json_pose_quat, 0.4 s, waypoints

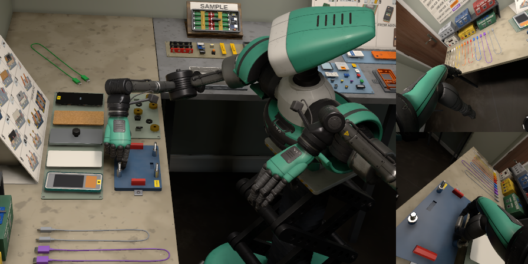R 558 -176 23, 0 0 -100, 37 93 0, 14, tips 15 26 124, 15 66 126, 6 45 63, -10 43 56, -22 42 51. L 399 327 258, 0 -1 -100, -100 1 0, 96, tips 15 12 123, 21 -106 124, 4 -106 125, -13 -107 122, -28 -104 102. Base. Camera 1198 1230 1247, -44 -69 -58, -88 47 10
{"right": {"position": [0.558, -0.176, 0.023], "rotation": [0.002, -0.190, -0.982, -0.001], "gripper": 0.014, "thumb": [0.015, 0.026, 0.124], "index": [0.015, 0.066, 0.126], "middle": [0.006, 0.045, 0.063], "ring": [-0.010, 0.043, 0.056], "little": [-0.022, 0.042, 0.051]}, "left": {"position": [0.399, 0.327, 0.258], "rotation": [0.005, 0.704, -0.710, 0.005], "gripper": 0.096, "thumb": [0.015, 0.012, 0.123], "index": [0.021, -0.106, 0.124], "middle": [0.004, -0.106, 0.125], "ring": [-0.013, -0.107, 0.122], "little": [-0.028, -0.104, 0.102]}, "base": [0.000, 0.000, 0.000]}

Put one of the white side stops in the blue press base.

{"right": {"position": [0.558, -0.176, 0.022], "rotation": [0.002, -0.189, -0.982, 0.000], "gripper": 0.021, "thumb": [0.014, 0.020, 0.124], "index": [0.015, 0.072, 0.125], "middle": [0.006, 0.044, 0.063], "ring": [-0.010, 0.041, 0.056], "little": [-0.022, 0.042, 0.050]}, "left": {"rotation": [0.000, 0.707, -0.707, 0.000]}}
